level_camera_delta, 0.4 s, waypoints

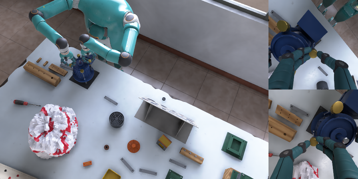R -420 1323 886, 0 100 0, 99 0 10, 14, tips 0 -17 146, 12 15 146, -12 14 146. L -283 1326 928, -1 100 2, 97 1 24, 14, tips 0 18 145, 12 -12 146, -12 -15 146. Base. Camera 1529, 3 89 46, 100 -4 0

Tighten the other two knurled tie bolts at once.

R500500502501569500505t500496500i500504500m500504501 L501499498498569501505t500503500i500497500m500497500 B500500500
